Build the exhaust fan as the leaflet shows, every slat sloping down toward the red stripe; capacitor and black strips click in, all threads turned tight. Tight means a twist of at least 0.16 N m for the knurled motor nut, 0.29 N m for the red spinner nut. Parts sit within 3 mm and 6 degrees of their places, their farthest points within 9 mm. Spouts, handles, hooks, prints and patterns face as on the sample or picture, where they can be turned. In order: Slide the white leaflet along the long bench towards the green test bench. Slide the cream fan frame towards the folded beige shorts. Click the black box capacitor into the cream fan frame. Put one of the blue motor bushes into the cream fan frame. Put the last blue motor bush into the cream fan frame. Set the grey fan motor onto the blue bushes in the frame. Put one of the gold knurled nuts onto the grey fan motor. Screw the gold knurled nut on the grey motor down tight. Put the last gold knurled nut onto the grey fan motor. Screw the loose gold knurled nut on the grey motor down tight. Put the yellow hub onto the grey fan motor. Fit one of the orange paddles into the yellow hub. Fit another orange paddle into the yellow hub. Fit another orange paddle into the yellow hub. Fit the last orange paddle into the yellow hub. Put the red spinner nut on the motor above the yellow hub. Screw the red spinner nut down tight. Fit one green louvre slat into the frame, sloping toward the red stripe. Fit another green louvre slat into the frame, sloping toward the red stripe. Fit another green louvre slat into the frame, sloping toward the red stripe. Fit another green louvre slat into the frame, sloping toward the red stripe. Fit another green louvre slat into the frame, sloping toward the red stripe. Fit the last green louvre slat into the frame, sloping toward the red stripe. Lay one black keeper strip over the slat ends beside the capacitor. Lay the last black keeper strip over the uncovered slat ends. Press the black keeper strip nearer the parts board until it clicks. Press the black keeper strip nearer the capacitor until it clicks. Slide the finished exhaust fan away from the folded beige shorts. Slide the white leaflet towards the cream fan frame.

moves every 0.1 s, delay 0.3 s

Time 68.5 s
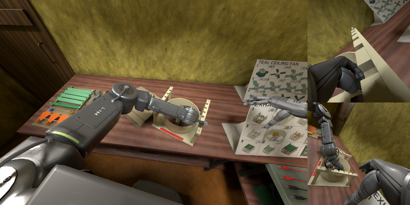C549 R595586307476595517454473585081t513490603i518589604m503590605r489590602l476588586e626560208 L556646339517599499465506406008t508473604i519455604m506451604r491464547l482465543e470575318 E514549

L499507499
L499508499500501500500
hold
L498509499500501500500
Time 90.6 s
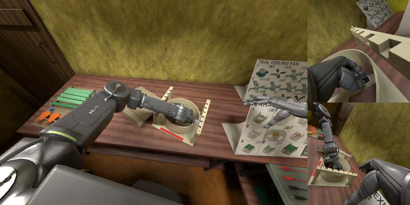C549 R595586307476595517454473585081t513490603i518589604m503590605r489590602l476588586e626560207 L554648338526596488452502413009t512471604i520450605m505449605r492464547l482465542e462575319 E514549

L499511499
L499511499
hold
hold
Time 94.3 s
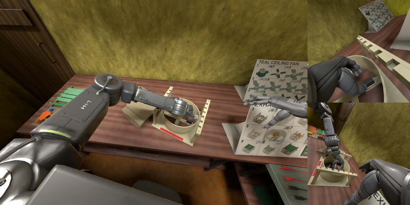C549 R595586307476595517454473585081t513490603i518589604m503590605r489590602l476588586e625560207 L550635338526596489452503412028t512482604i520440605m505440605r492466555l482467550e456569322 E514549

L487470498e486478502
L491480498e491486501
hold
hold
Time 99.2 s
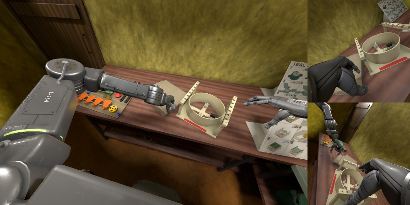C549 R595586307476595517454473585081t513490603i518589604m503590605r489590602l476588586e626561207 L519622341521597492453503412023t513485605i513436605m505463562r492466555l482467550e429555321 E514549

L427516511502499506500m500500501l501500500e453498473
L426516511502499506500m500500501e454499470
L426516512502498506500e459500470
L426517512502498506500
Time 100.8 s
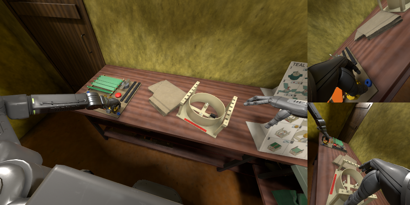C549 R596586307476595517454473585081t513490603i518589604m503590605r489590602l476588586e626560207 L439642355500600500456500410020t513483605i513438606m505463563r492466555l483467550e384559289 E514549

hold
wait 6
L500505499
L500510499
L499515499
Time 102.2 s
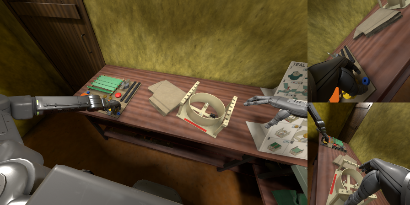C549 R596586307476595517454473585081t513490603i518589604m503590605r489590602l476588586e626560207 L439646355500600500457500410020t513483605i513438606m505463563r492466555l483467550e385560290 E514549

Lt500494500
Lt500495500i500506500
Lt500496500i500506500
Lt499496500i500506500
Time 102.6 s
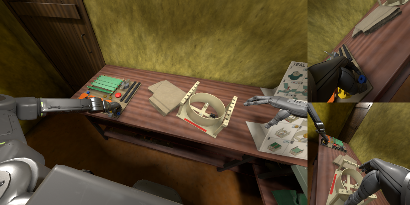C549 R596586307476595517454473585081t513490603i518589604m503590605r489590602l476588586e626560207 L439651355500600500457500410014t513479605i513442606m505463563r492466555l483467550e386562291 E514549

Lt500498499i500504499
Lt500493498i501507498m500500499r500500499l500500499
Lt501488496i502511496m500500497r500500497l500500498
Lt501487496i502512496
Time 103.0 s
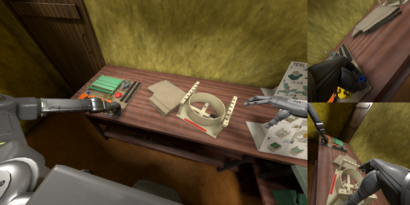C549 R596586307476595517454473585081t513490603i518589604m503590605r489590602l476588586e626561207 L439651355500600500457500410009t513476605i513446606m505463563r492466555l483467550e386562291 E514549

Lt501487496i502512496m500500497l500500498
L500496499m500500497r500500498l500500498
L500490499r500500498
L501483499t501488497m500500497r500500498l500500498
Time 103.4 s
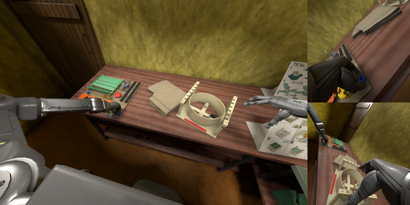C549 R596586307476595517454473585081t513490603i518589604m503590605r489590602l476588586e626560207 L439651355500600500457500410007t513475604i513448606m505463560r492466553l483467548e386562291 E514549

L503478500
L507472500m500500497r499500498l500499498
L512466501
L517458501e498485500
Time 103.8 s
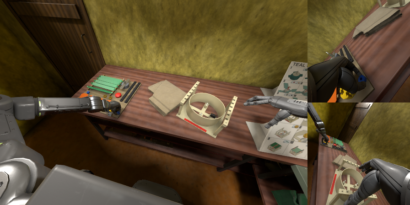C549 R596586307476595517454473585081t513490603i518589604m503590605r489590602l476588586e626560207 L439649355500600500457500410007t513475604i513448606m505463557r492466551l482467546e386561290 E514549

L521451501m500499498r500499499l500499499
L523449501
L521453501
L517462500
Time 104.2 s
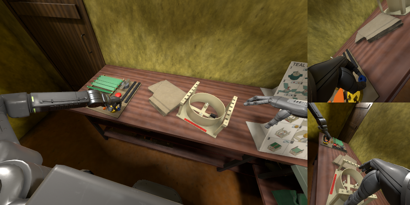C549 R596586307476595517454473585081t513490603i518589604m503590605r489590602l476588586e626560207 L443637356500600500457500410007t513475604i513448606m506463554r491466549l482466544e384558289 E514549

L513471500r500499499
L508482500
L504490500
hold
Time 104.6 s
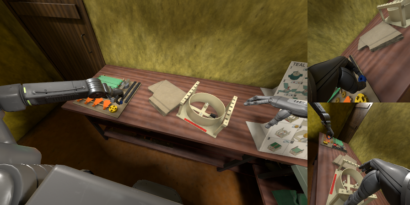C549 R596586307476595517454473585081t513490603i518589604m503590605r489590602l476588586e626560207 L449623356500600500457500410008t513475604i513448606m506462553r492465548l482465543e384554289 E514549

hold
hold
B501500499
B507501492
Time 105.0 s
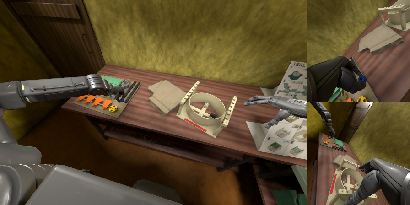C549 R596586307476595517454473585081t513490603i518589604m503590605r489590602l476588586e626560207 L451619356500600500457500410008t513475604i513448606m506462553r492465547l482465543e385553290 E514549

B519503479
B533505465
B544506454
B550506447
B551506445
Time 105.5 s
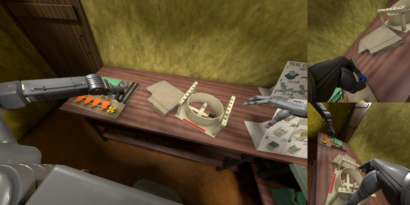C548 R596586308476595518454473585081t513490603i518589604m503590605r489590602l476588586e627560210 L452618357500600500457501410008t513475604i513448606m506462553r492465547l482465543e385553292 E514549

B547506449
B539505457
B528504469
B514502484
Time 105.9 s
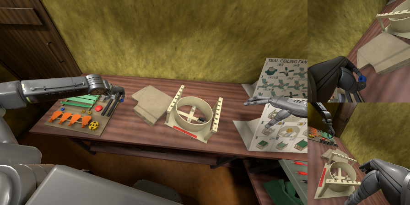C549 R596586307476596517454473585081t513490603i518589604m503590605r489590602l476588586e626560207 L452619356500600500457500410008t513475604i513448606m506462553r492465547l482465543e385553289 E514549

hold
hold
hold
Lt502487496r500499499
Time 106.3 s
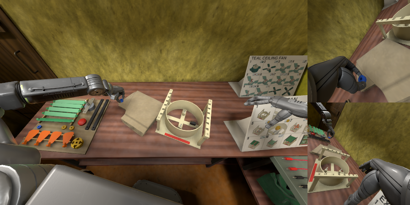C549 R595586306476595517454473585081t513490603i518589604m503590605r489590602l476588586e625561206 L451619355500600500457500410008t513475604i513448606m506462553r492465547l482465543e384553288 E514549

hold
hold
hold
hold
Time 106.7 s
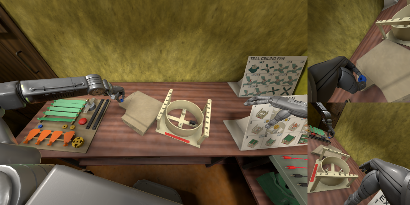C548 R596586307476595518454473585081t513490603i518589604m503590605r489590602l476588586e626561208 L451618357500600500457500410008t513475604i513448606m506462553r492465547l482465543e385553291 E514549

hold
hold
hold
L508498499
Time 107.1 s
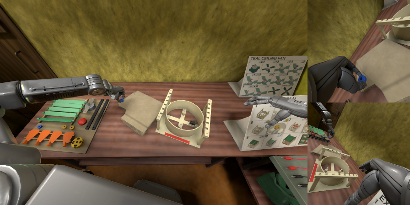C549 R596586307476595517454473585081t513490603i518589604m503590605r489590602l476588586e626561207 L451619356500600500457500410007t514475604i513448606m506462553r492464547l482465543e385553290 E514549

L518496499
L535493498500501500500
L550491498500502500500
L563490498500502500500
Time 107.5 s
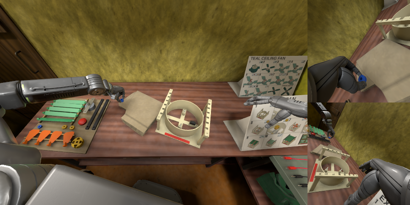C549 R596586307476595517454473585081t513490603i518589604m503590605r489590602l476588586e626560207 L452619356500600500457500410007t514475604i513448606m506462553r492464547l482465543e385553290 E514549

L571489498500503500500e544490543
L575487498e550488543
L576486497501503499500e557488541
L576486497
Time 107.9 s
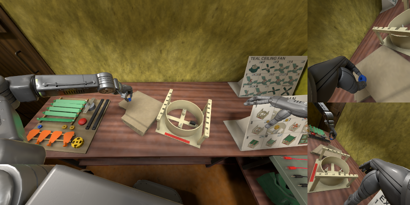C549 R596586307476595517454473585081t513490603i518589604m503590605r489590602l476588586e626560207 L466616356500600500455499411007t514475604i513448606m506462553r492464547l482465543e392551299 E514549

L576487497501503499500
L576487497
L576487497500503500500e568494524
L576487497e571494519
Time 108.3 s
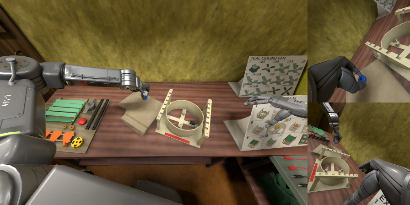C549 R596586307476596517454473585081t513490603i518589604m503590605r489590602l476588586e626560207 L487613356500600500453500412007t514475604i513448606m506462553r492464547l482465543e409547312 E514549

L576488497500503499500e572497514
L576492497e570500508
L574498497501503499500t500488497i501513496
L567515498501503499500
